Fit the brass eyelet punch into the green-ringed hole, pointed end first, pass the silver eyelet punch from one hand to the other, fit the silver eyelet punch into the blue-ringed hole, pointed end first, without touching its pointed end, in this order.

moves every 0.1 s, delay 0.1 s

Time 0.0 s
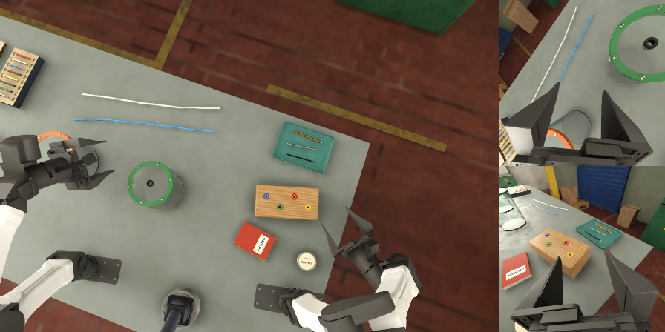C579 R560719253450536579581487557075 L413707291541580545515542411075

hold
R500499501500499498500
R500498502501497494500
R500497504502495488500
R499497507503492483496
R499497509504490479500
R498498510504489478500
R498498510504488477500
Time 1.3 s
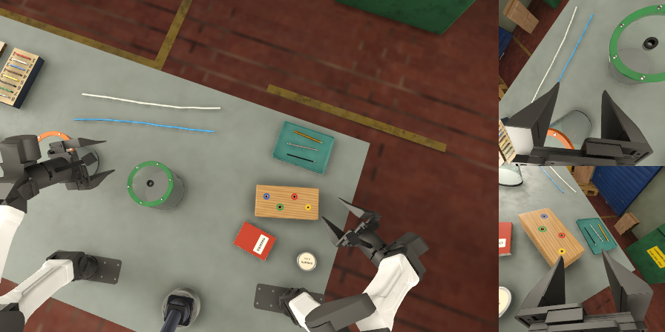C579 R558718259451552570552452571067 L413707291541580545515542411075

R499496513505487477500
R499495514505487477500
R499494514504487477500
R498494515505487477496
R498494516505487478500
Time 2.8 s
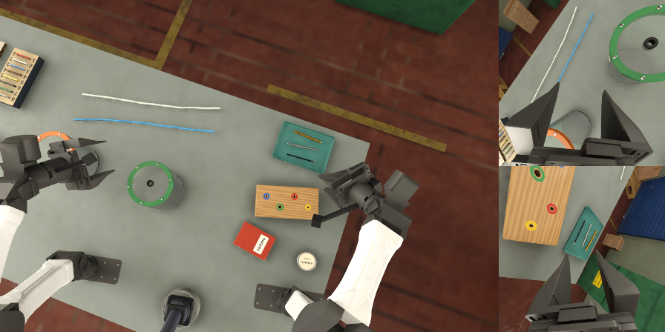C579 R553716277472576558456436563047 L413707291541580545515542411075

R497500520503485480497
R497499521502485480500
R497499522502485480497
R496499522502485481500
R496500521502484481497
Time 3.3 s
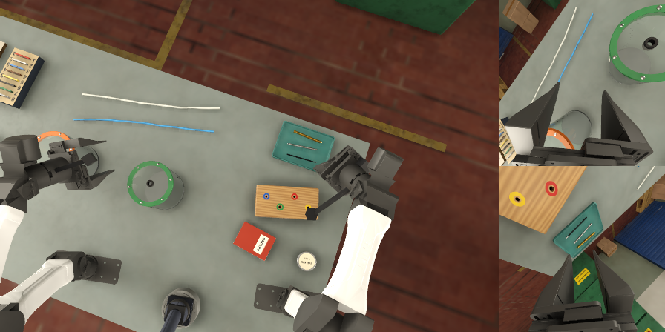C579 R551716285482581556428451548038 L413707291541580545515542411075

R496501521501484481500
R495502520500484481497
R494503520499483482500
R494503520498483482496
R495503520497483482500
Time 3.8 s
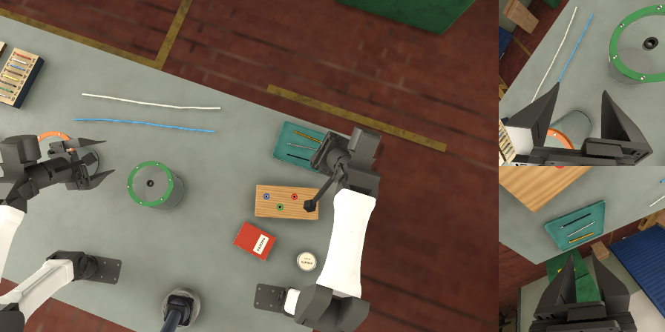C579 R549716292491584553408472528032 L413707291541580545515542411075

R495504520497483482497
R495506519496483483500
R495507519495483483497
R496508519494482484500
R496509518494482484500
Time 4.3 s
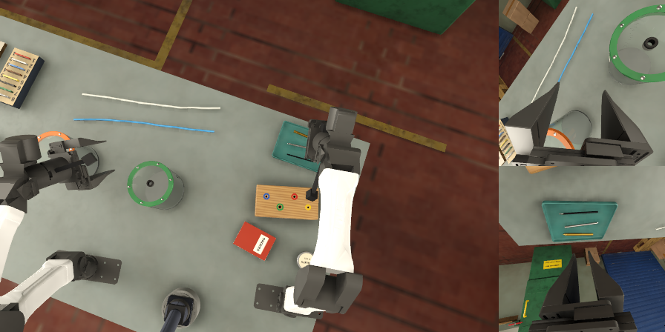C579 R547718300500587549400497506022 L413707291541580545515542411075

R496510517493482484500
R495511516493482484500
R495511516492482485500
R495512515491482485500
R496512515490482485500
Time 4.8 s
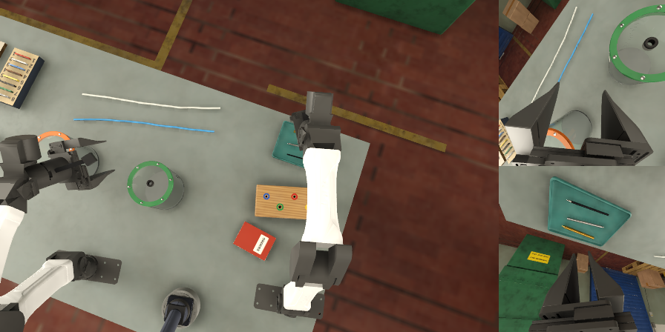C579 R545722307509590542404519479022 L413707291541580545515542411075

R497513514490482485500
R497513512489483486500
R497513510489483486500
R498513509489483486500
R498514509488482487500
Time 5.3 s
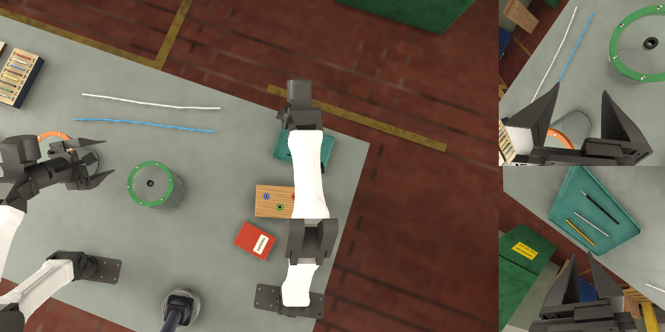C579 R544727313518593533418533453022 L413707291541580545515542411075

R498514509487483487500
R498514509487483487500
R499514507486483487500
R500514506486483488500
R500515505485484488500
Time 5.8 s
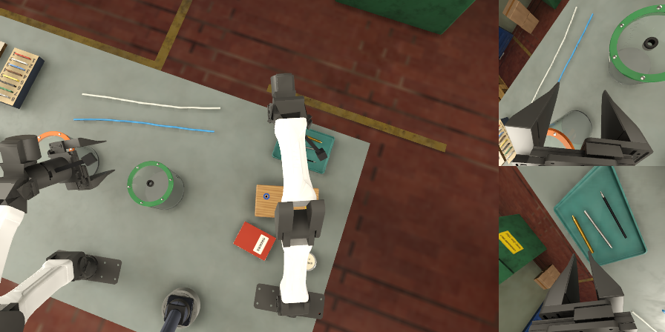C579 R544732316528593523439536430022 L413707291541580545515542411075

R500514504485484489500
R500512503487487490500
R500509503490490493500
R499507502493493495500
hold
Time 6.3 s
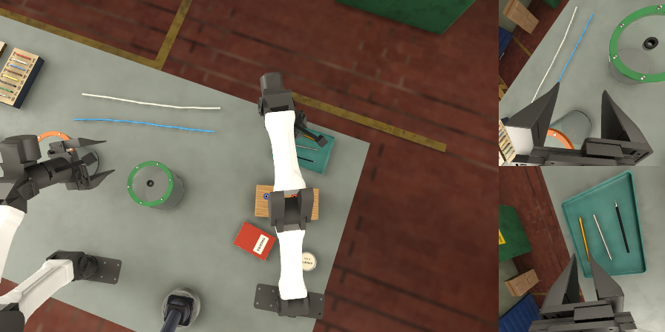C579 R544736318538592513459529414022 L413707291541580545515542411075

hold
hold
R499504501
R496508502499500500500
R494514502499501501500
R493519502499501502500
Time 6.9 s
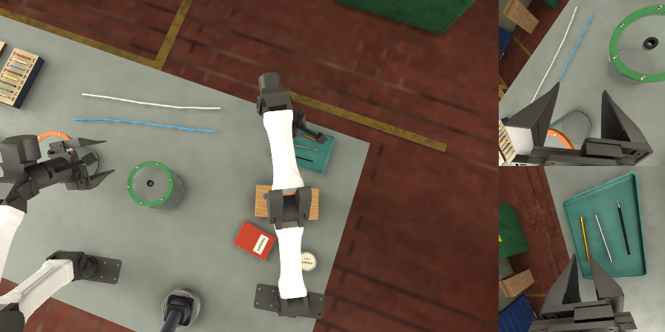C579 R544737318539591512462528412022 L413707291541580545515542411075

R494522502498501502500
R495521500498501502500
R496520498497500501500
R496516498
hold
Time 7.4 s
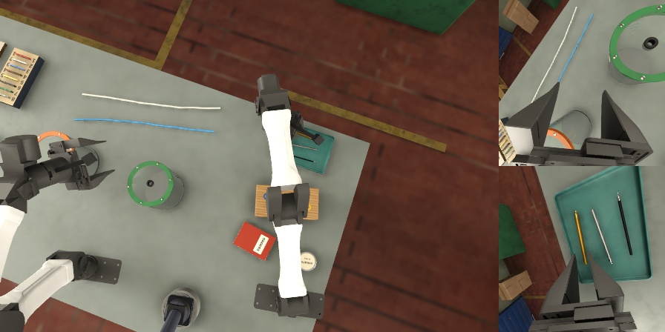C579 R543743319537592510460526412022 L413707291541580545515542411075

hold
R497508498
hold
hold
R497505499499500501487
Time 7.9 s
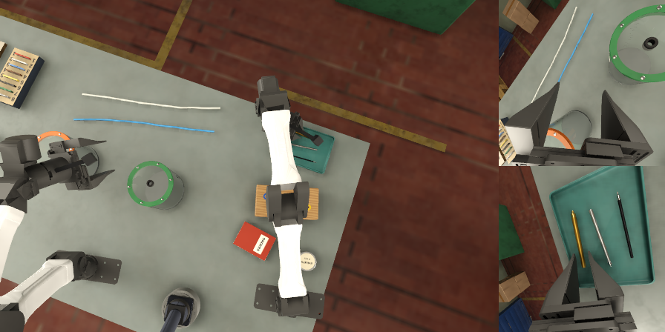C579 R543745318537592509460524412022 L413707291541580545515542411075

hold
hold
hold
hold
R500507499
R502509499498500500500
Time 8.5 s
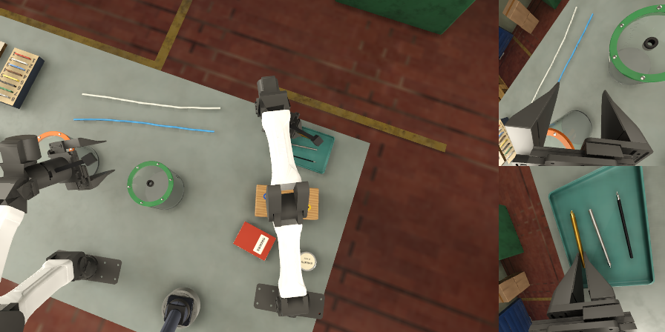C579 R543746318537592508460524412008 L413707291541580545515542411075

R500509498
R500508498498499500495
hold
hold
hold
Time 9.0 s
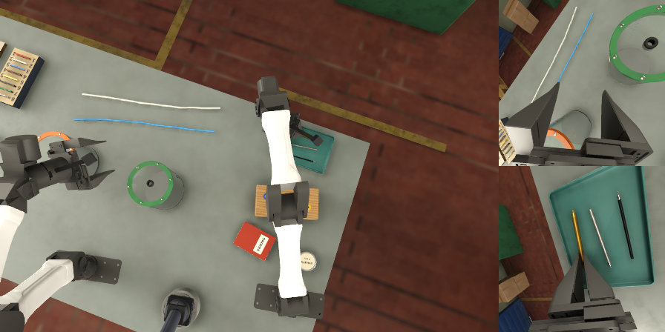C579 R543746318538592508460524412007 L413707291541580545515542411075

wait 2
R500497499503501500500
R499486500508502499500
R499479499513504499500
R499473498518506499500
R497468497522507499500
R495466495525508499500
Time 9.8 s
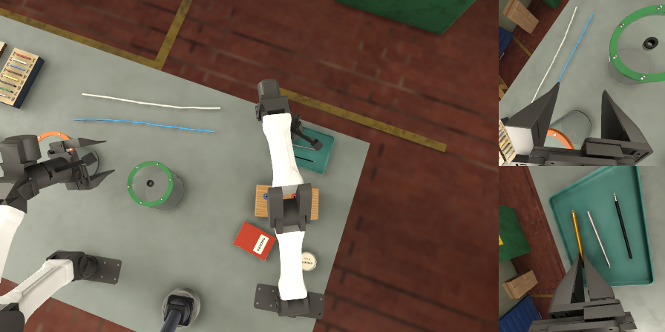C579 R543743317538591515457532416007 L413707291541580545515542411075

R494468492525509500500
R494471488524509501500
R495474486523510502500
R495475485523510502500
R494476484523510503500
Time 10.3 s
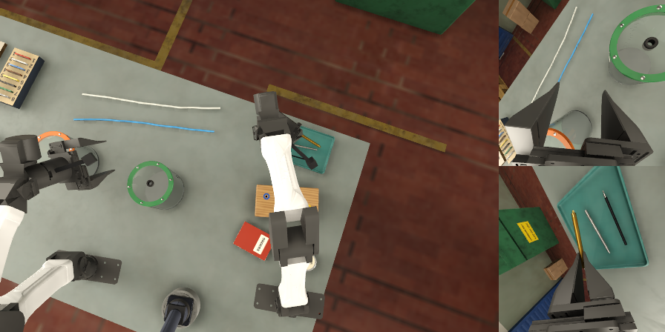C579 R541732314540583539447556437007 L413707291541580545515542411075

R493475482523510504500
R493475480523510505500
R493476479522509506500
R493478478522509507500
R494479476521510507500
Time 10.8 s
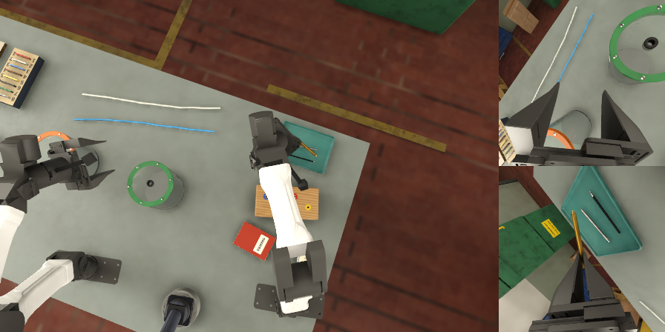C579 R538724306542571557435567464007 L413707291541580545515542411075

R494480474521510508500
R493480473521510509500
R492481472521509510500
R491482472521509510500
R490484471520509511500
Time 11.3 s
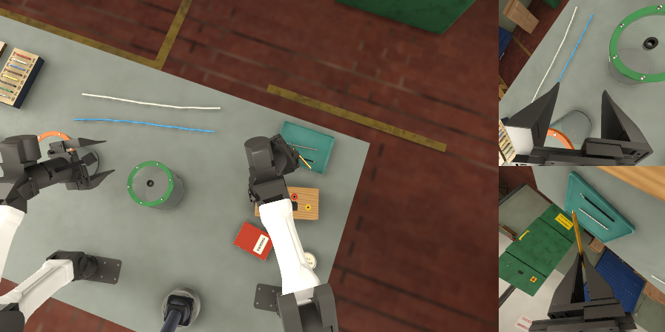C579 R535717295542558570423564493007 L413707291541580545515542411075

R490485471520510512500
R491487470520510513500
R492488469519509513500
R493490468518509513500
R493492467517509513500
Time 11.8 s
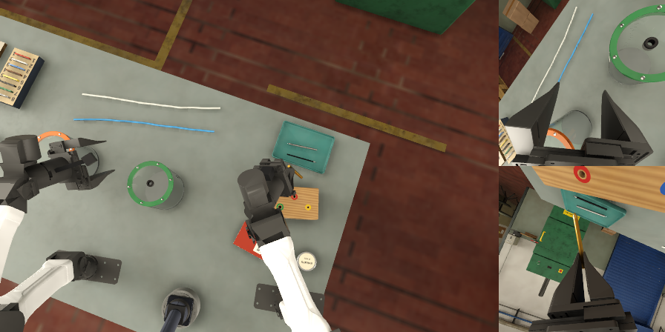C579 R531712282543546578414548519007 L413707291541580545515542411075

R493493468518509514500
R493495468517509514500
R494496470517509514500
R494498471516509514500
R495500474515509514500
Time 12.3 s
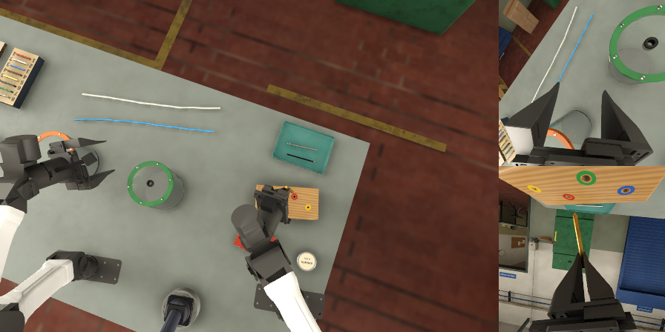C579 R528709269544536582410522539007 L413707291541580545515542411075

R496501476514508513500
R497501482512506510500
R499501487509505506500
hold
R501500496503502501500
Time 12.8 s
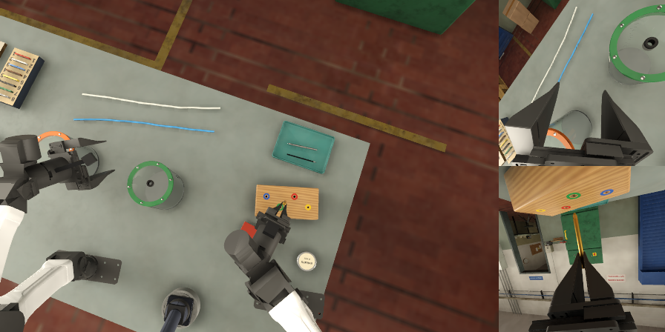C579 R526709260547529583413498550007 L413707291541580545515542411075

hold
hold
R500499500498500501500
R499498501496500503500
R498495502492500507500
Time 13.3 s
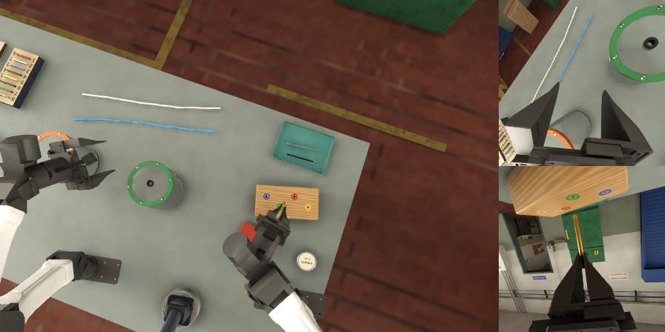C579 R525710260547529583414496550007 L413707291541580545515542411075

R498492502490501510500
R499491502491502510500
R499494501492502507500
R500496501495501505500
hold
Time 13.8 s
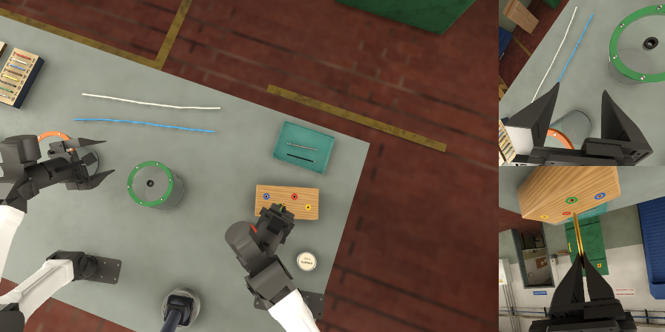C579 R525708260544544578414495551007 L413707291541580545515542411075

hold
R500497500500501501500
hold
hold
R502501502501501500500
R504506502502501499500
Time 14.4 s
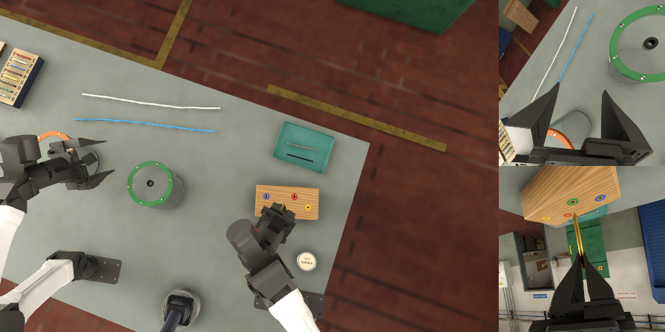C579 R525709260543546577414494551007 L413707291541580545515542411075

R503510502
R503513501
R503511501
R503509501
R503508501
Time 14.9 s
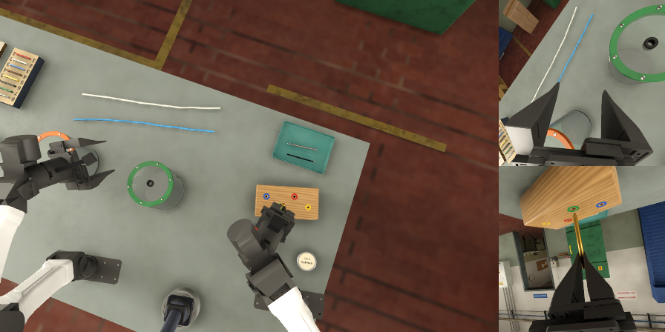C579 R525712260544546578414494551007 L413707291541580545515542411075

R503507501
hold
hold
hold
R498504498501500496500
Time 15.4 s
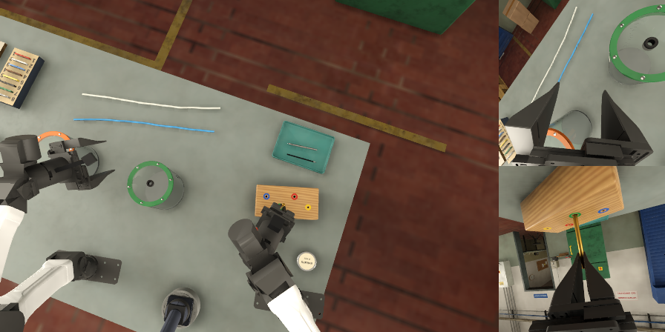C579 R525715260544545578415494552007 L413707291541580545515542411075

R495508496501499493500
R494509494502499491500
R493510493502498491500
R494510494
R496509496498498497500
